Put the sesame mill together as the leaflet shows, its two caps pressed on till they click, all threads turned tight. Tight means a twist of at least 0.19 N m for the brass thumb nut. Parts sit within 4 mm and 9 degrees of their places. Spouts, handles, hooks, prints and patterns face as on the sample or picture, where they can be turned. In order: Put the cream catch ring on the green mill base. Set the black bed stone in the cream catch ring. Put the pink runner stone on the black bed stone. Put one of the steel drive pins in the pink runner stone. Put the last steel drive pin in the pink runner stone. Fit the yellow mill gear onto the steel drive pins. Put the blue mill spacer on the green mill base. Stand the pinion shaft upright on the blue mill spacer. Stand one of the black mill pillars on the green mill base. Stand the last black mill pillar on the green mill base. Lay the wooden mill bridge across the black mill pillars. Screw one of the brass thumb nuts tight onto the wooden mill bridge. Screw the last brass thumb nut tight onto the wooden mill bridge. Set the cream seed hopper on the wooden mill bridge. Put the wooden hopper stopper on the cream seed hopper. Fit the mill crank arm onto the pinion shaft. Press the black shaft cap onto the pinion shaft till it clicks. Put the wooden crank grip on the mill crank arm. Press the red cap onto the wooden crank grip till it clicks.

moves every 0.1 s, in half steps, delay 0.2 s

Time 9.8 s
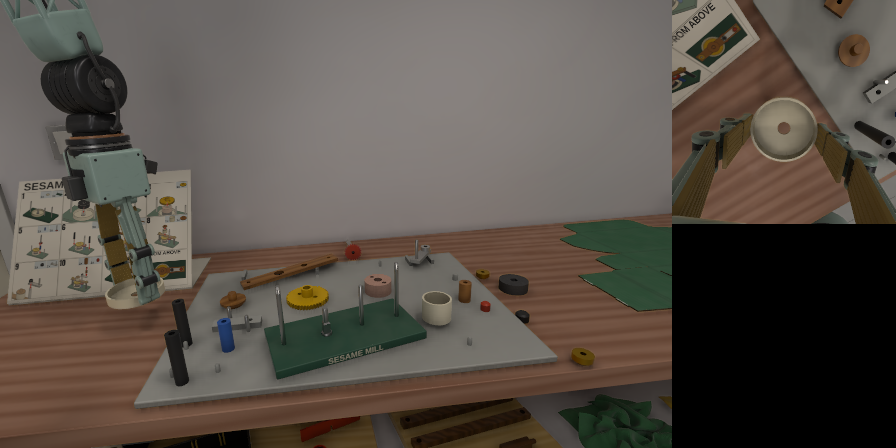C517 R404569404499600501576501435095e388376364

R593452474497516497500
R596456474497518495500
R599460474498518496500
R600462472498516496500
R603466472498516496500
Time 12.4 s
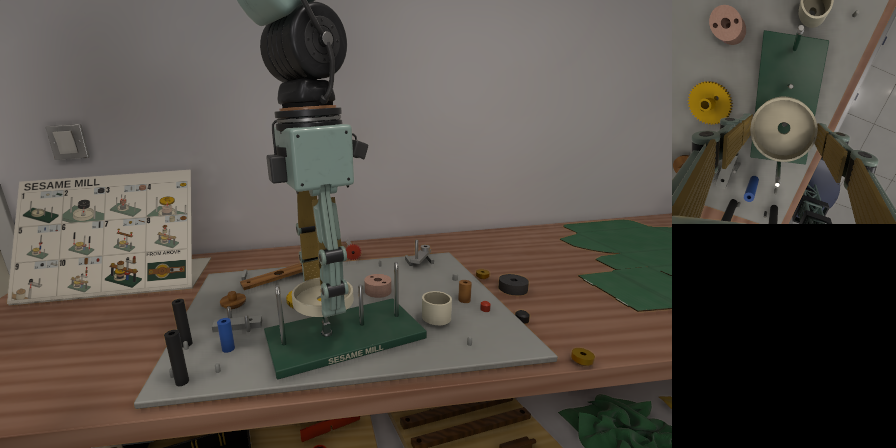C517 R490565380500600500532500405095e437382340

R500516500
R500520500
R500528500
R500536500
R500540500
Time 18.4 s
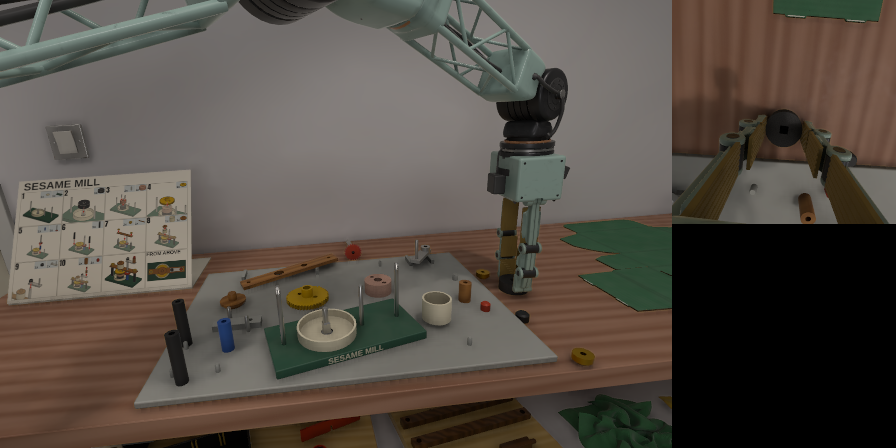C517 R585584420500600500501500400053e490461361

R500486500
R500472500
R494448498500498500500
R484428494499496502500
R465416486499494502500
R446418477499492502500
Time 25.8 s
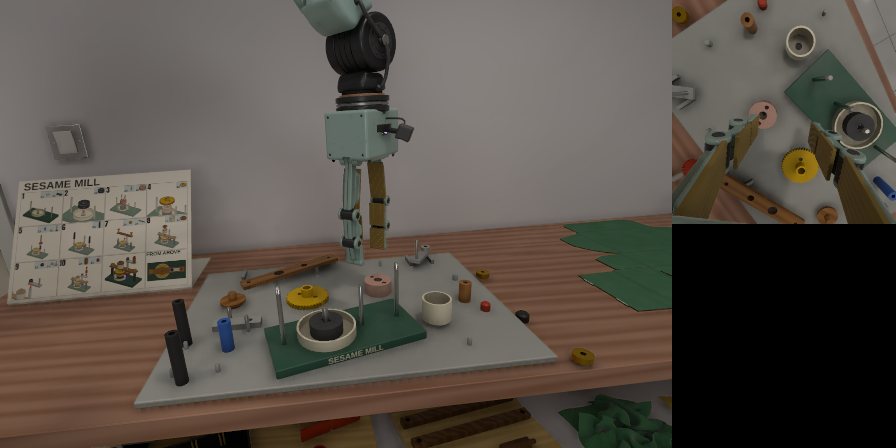C517 R511562413500600499441499419077e446398357

R512534520501524498500
R507530511503518497500
R503520503503512497500
R502514501501508498500
hold
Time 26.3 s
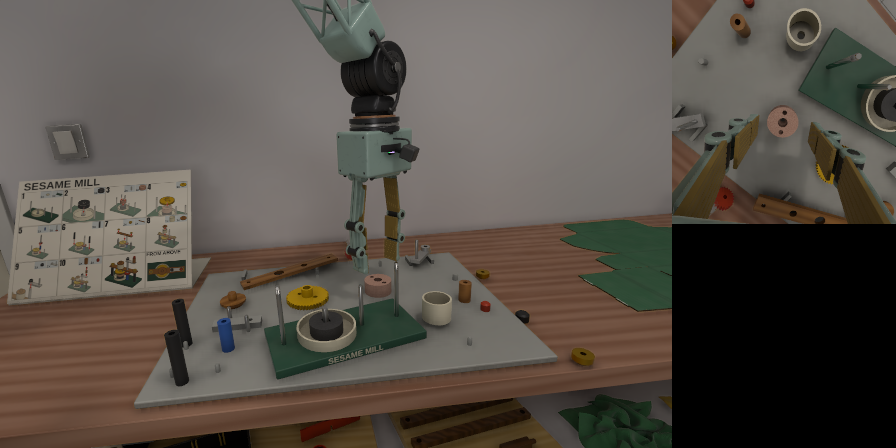C517 R515570420499600499422499437077e451407363

hold
hold
hold
R500512500
R498524499503500500500
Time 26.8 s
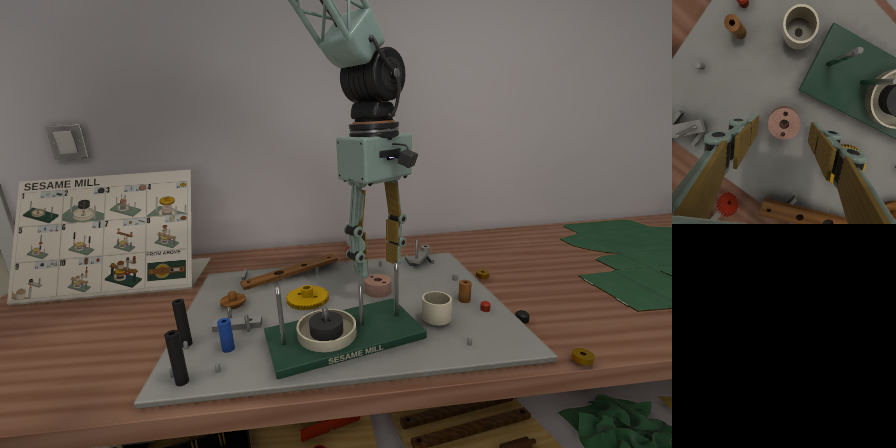C517 R516572421500600499420500440077e451407363

R500538500
R500540500
R502536501
R500524500
R500508500
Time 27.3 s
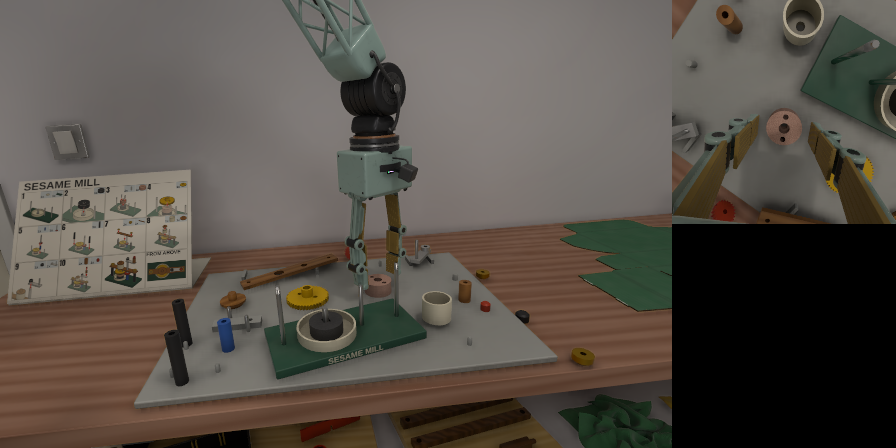C517 R516579421500600501420500440077e454411365

hold
hold
R500500500500500500473
hold
hold
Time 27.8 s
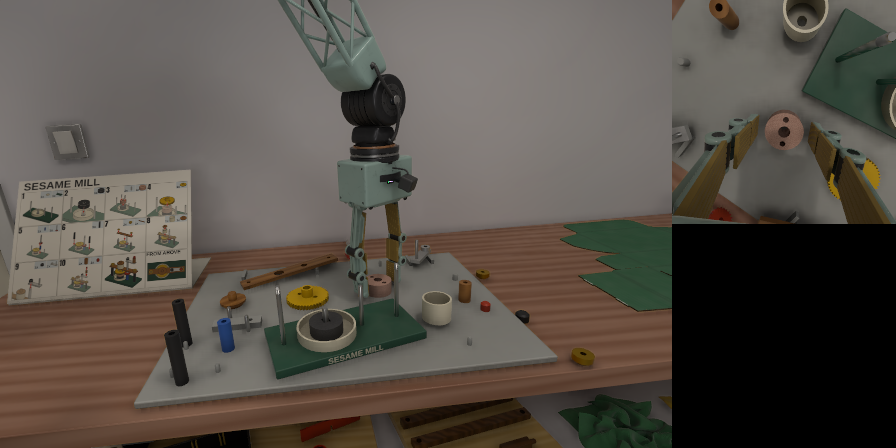C517 R516582420500600501420501440077e454412366

hold
hold
hold
R500498500500500500496
R500486500
R500472500500498500500
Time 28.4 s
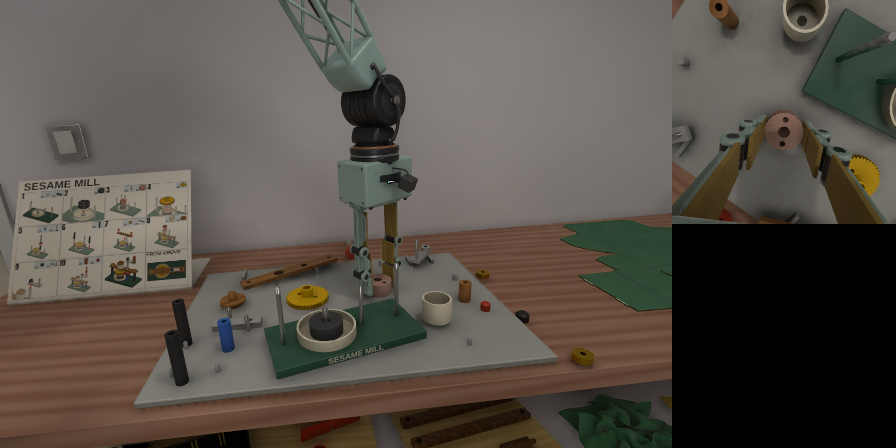C517 R516582420500600501420500440053e455413366

R500458497500488500500
R497450495499478502500
R490444487497470500500
R485442477498464499500
R479448466499462502500
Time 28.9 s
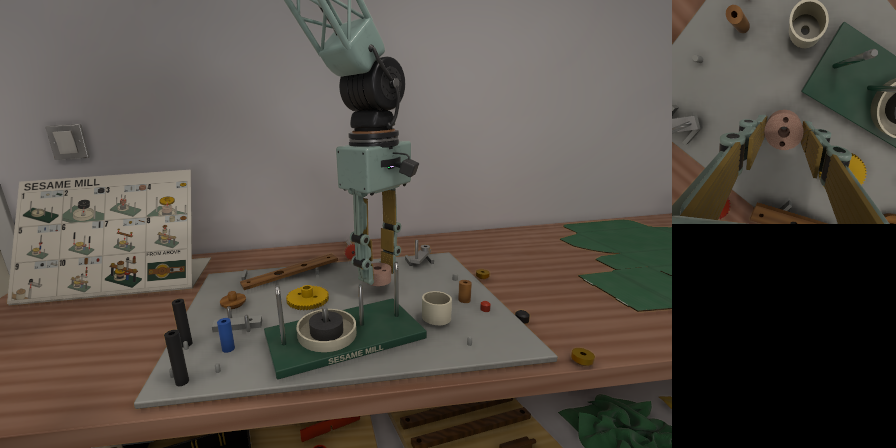C517 R515574420500600501426500433053e452408363

R476454461499464502500
R472464455499464502500
R468470452497462503500
R468476449497462503500
R466480447497462503500
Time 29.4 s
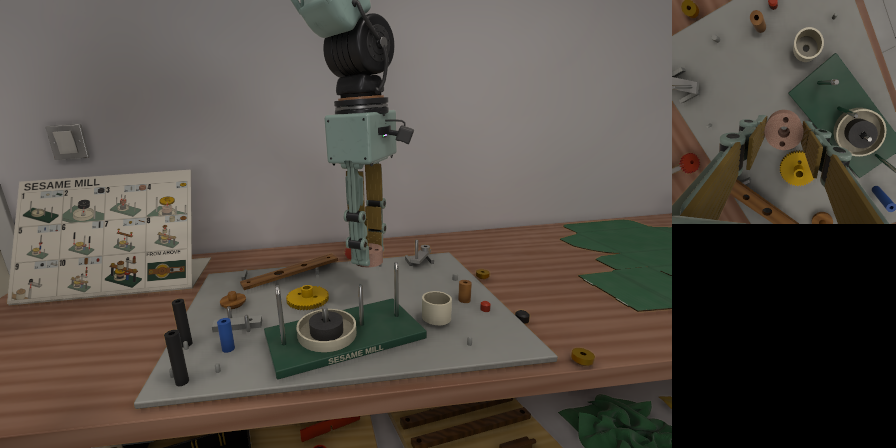C517 R509561411501600501453501412053e444395354

R466486445499462502500
R466492445497464500500
R466498445496464502500
R466502447497462503500
R466508447499462502500
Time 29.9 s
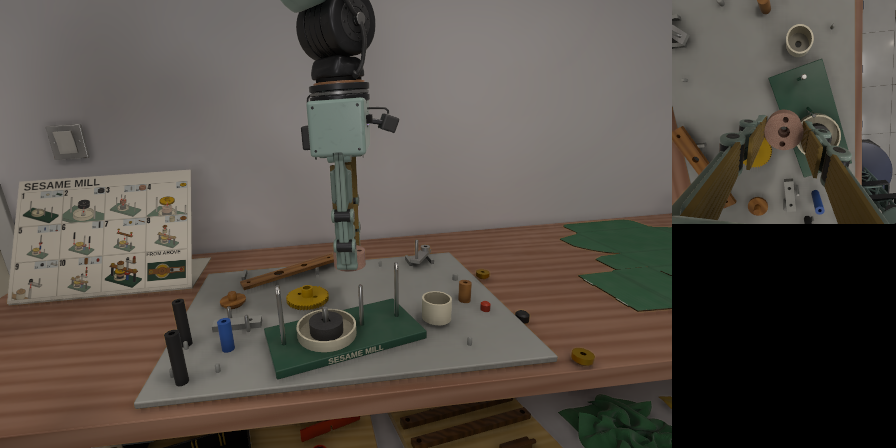C517 R500557396501600501488501401053e437385345

R468514449499464502500
R474520460497470500500
R482524472496476502500
R489520485496482502500
R497516495499488502500
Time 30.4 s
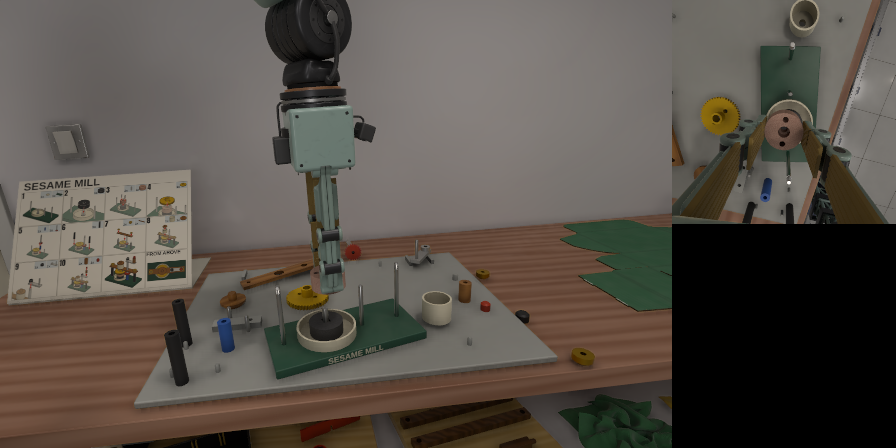C517 R491560382501600501522501403053e435380339

R498508499
hold
hold
hold
hold
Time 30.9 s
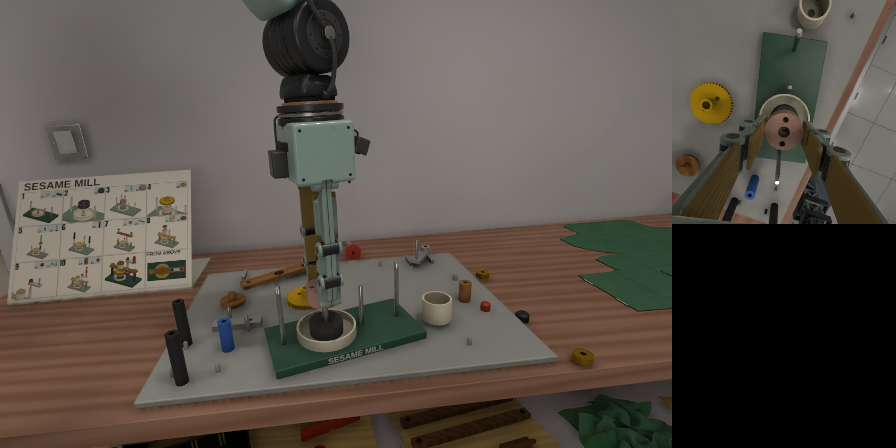C517 R490563380500600500532500405053e437382340

R500506500
R500514500
R500518500
R500516500
R500514500
R500516500
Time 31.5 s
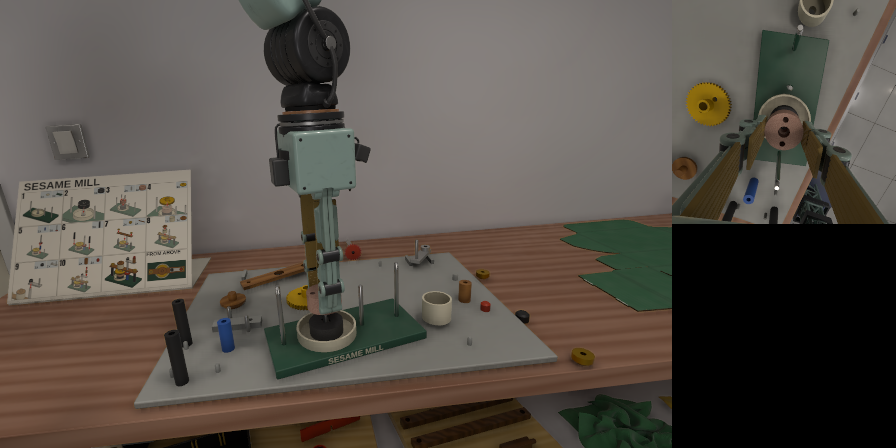C517 R490567380500600500531500405053e438383341

R500520500
R500522500
R500518500
R500510500
hold
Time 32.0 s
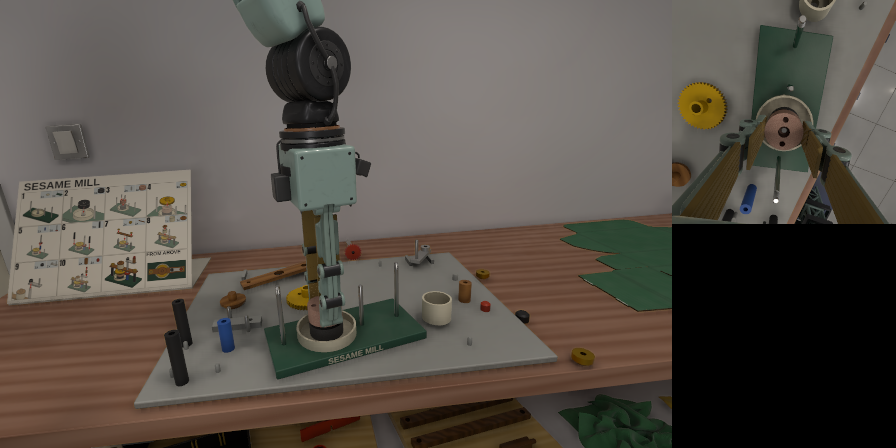C517 R490572380499600500531500405053e441386343

hold
R500502500498500499512
hold
hold
hold
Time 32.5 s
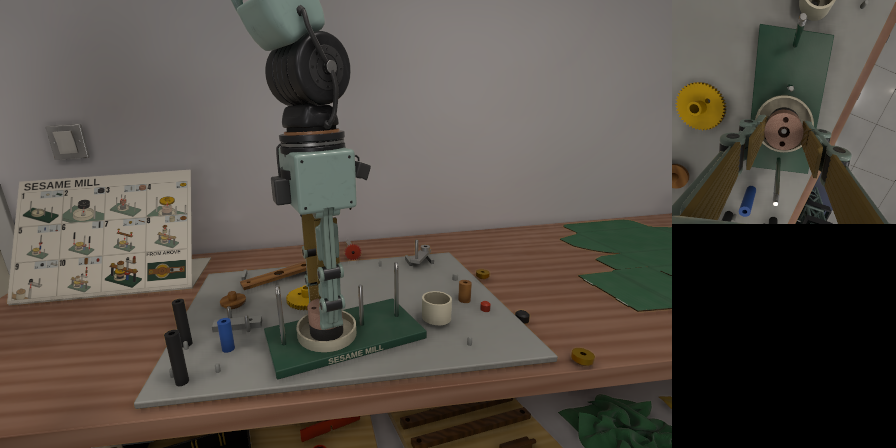C517 R490573380500600500532500405053e441387343

hold
hold
hold
hold
R500494500
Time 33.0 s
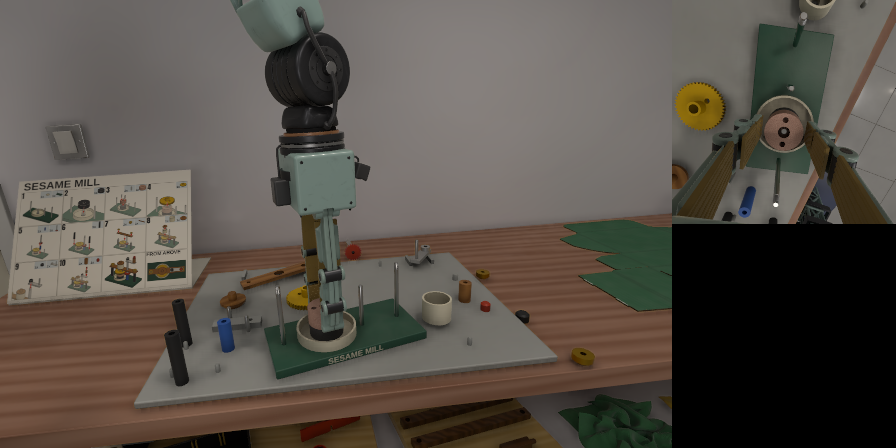C517 R490573380500600500531500405065e442387344

R500482500
R500460500
R498436499
R487424502500500500464
R468424510
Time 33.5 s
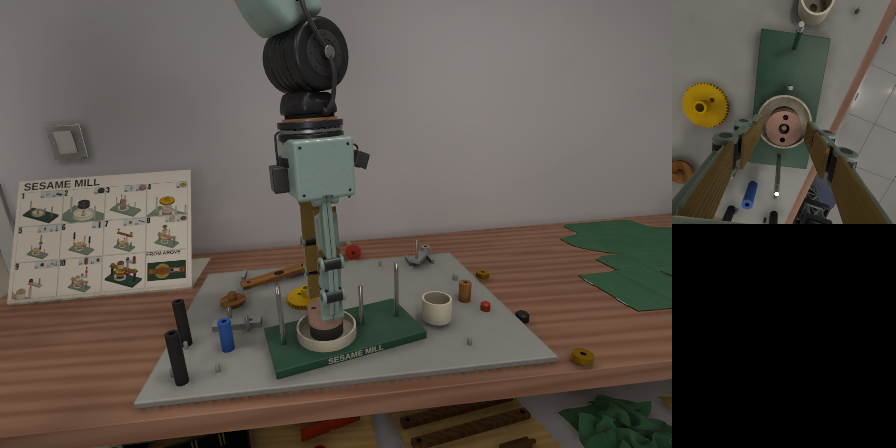C517 R490567380500600500531500405065e439385342

R443442517
R421468522
R409500527
R404528529
R413548525
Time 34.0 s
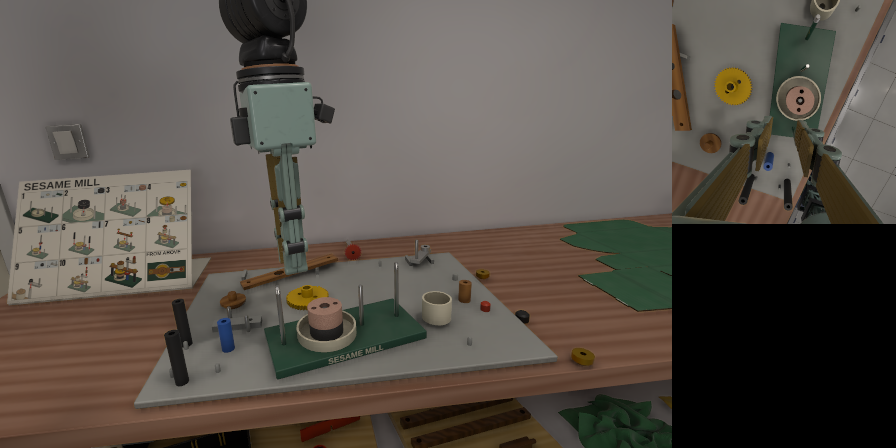C517 R476552384501600500531500405030e423373337

R429560521
R449562514
R467558508
R480546504
R493532502
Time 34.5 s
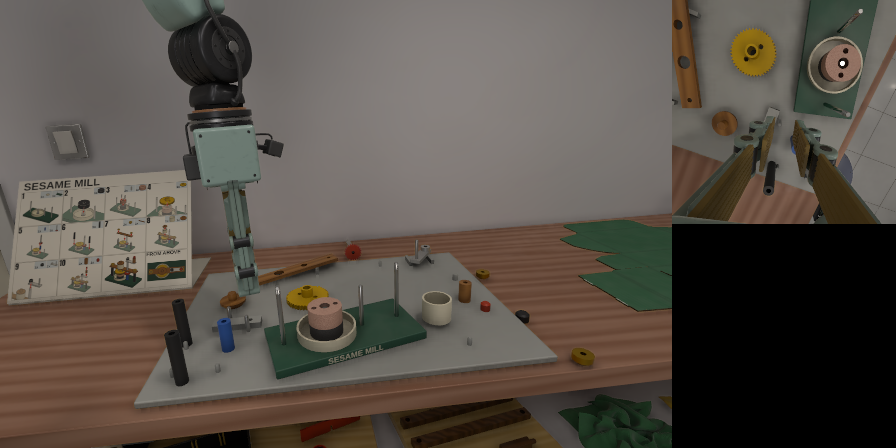C517 R457565390502600499531499405029e418376348

R497518500
hold
R500500500502500501500
hold
hold
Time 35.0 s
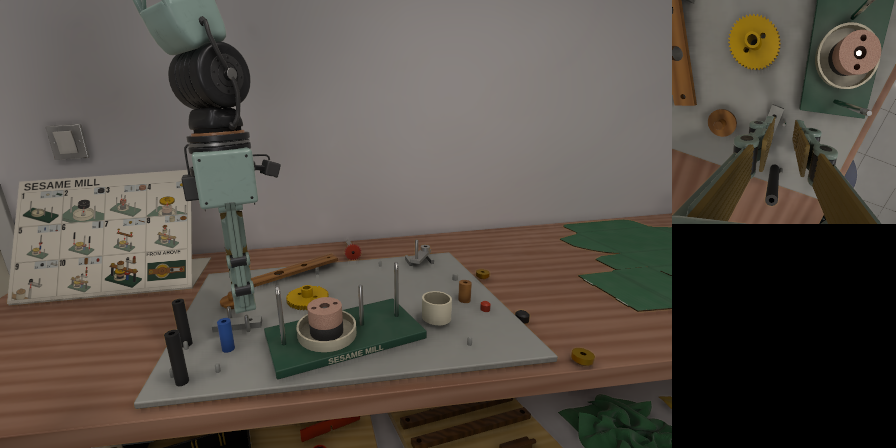C517 R455571391500600500531499405029e421380353

R500510500
R500522500
R500534500
R500538500
R500530500
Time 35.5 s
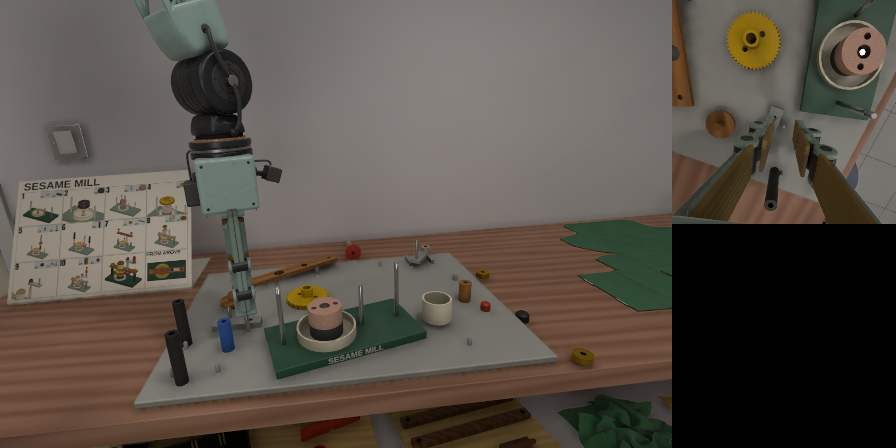C517 R455575391500600500532500405029e423382354

R500518500
R501508498
hold
R498500499
R497498500500500500470
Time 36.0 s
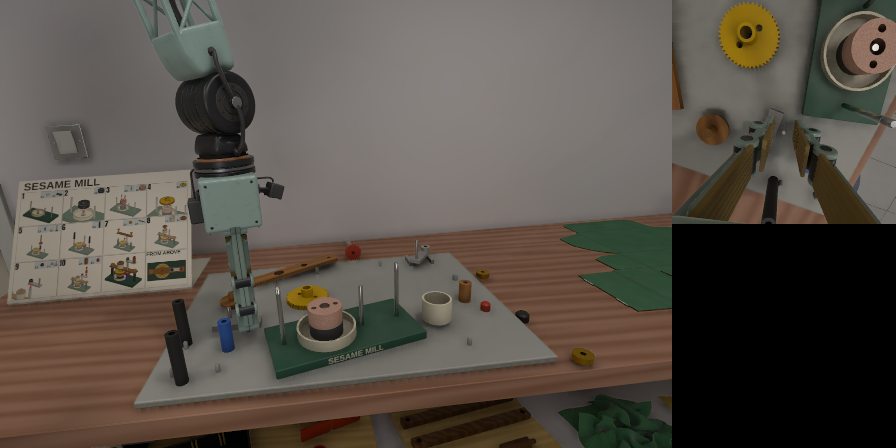C517 R456581391500600500532500405029e427386358

hold
hold
hold
hold
hold
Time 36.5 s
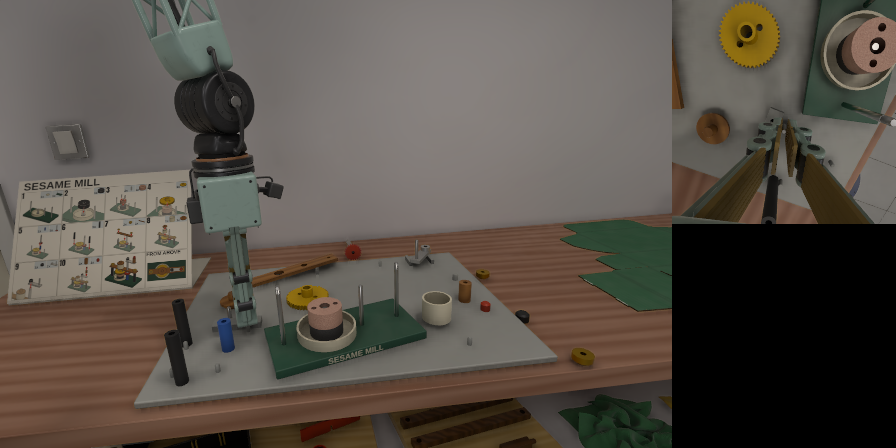C517 R455580391500600500532500405007e427386358

hold
hold
R500498500
R500488500
R501474498
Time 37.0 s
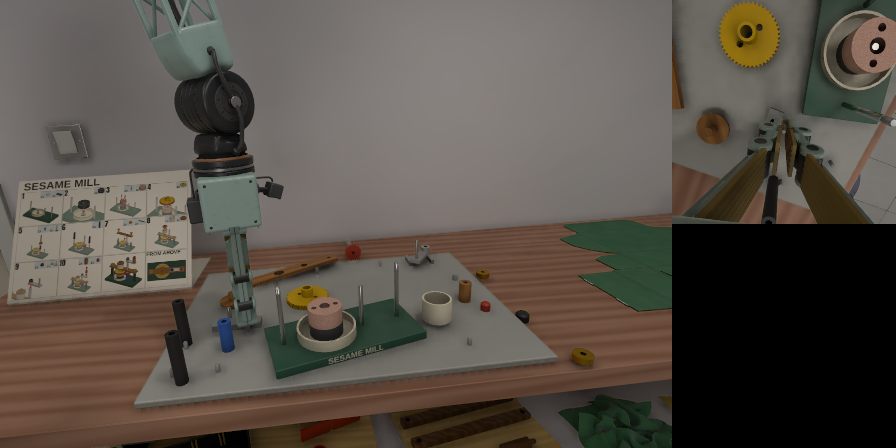C517 R455580391500600500532500405005e427386358

R507450498
R517432496
R534420487
R555420481
R572428474
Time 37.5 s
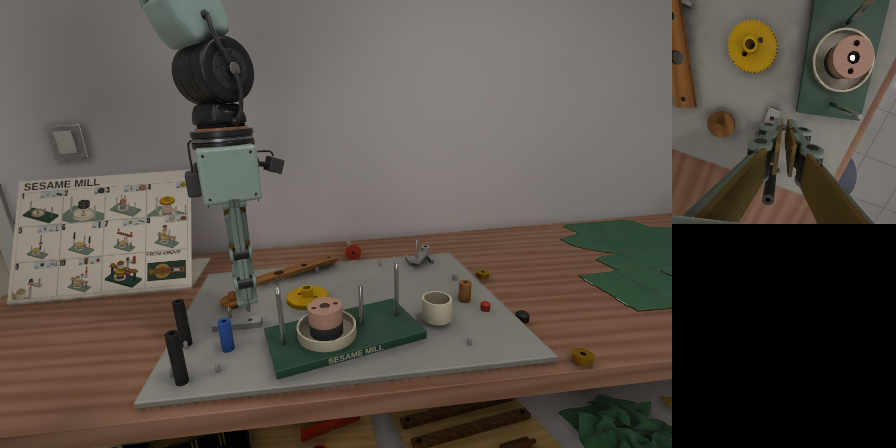C517 R458568390500600500531500405005e422380351

R583442471
R588464470
R586484470
R569514477
R547532485
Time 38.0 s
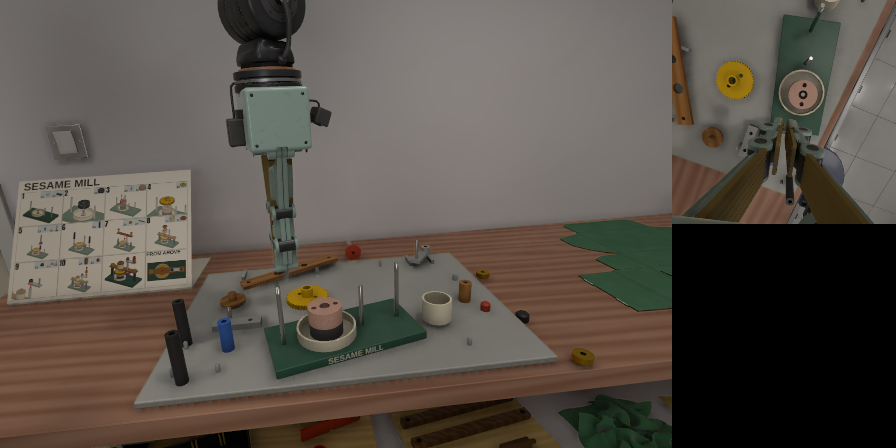C517 R478552382498600501532501405005e424373336

R525536492
R508526497
R501514498
hold
R500502500
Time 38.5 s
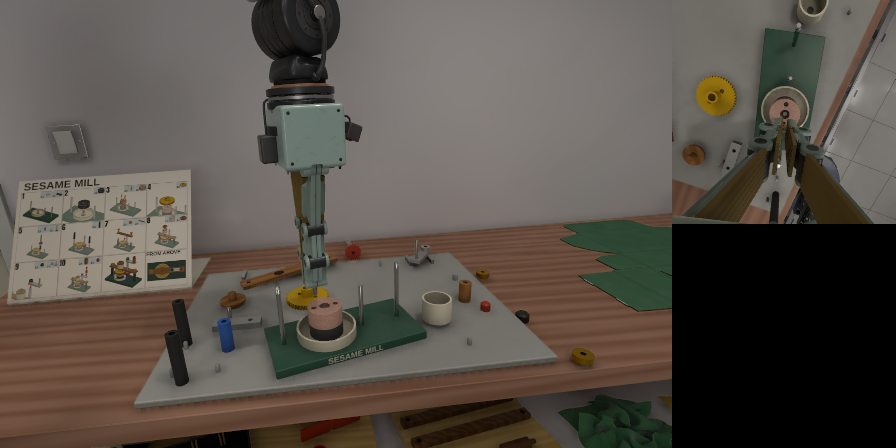C517 R487559379500600500531500405005e432378337

hold
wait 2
R496510499
R491520498
R493524499
R497520500
